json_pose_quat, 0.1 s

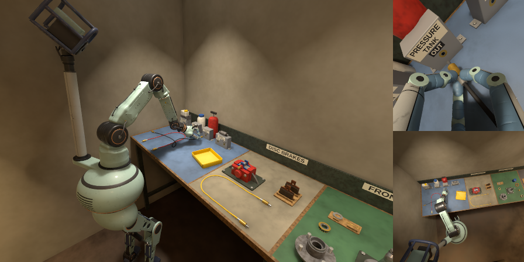R 582 -211 890, 62 -50 -60, -69 2 -73, 6, tips 0 -10 143, 11 5 143, -10 5 143. Base. Camera -609 -787 1534, 82 41 -41, 45 -89 0
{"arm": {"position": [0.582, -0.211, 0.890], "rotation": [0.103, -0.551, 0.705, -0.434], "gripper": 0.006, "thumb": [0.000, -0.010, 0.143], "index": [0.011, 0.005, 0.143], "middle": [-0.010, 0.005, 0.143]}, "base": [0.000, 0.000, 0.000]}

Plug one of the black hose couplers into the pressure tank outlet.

{"arm": {"position": [0.584, -0.213, 0.888], "rotation": [0.101, -0.547, 0.706, -0.437], "gripper": 0.001, "thumb": [0.000, -0.006, 0.141], "index": [-0.010, 0.000, 0.129], "middle": [0.011, -0.001, 0.129]}}
